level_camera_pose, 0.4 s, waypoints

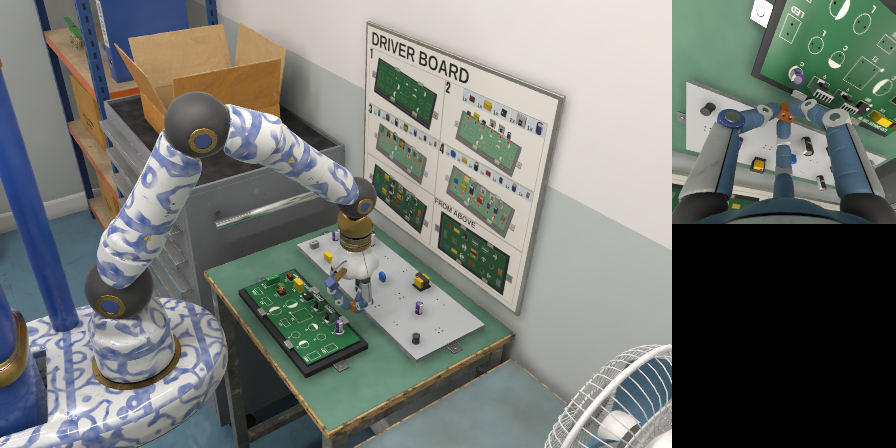R 34 812 950, 0 100 2, -49 -1 87, 13, tips 0 -14 146, 14 7 146, -13 7 147. Base. Camera 879, 0 55 84, 100 1 0
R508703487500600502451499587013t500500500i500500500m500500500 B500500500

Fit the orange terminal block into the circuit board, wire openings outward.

R502703479501600501526499597000t500502499i494499497m505499498
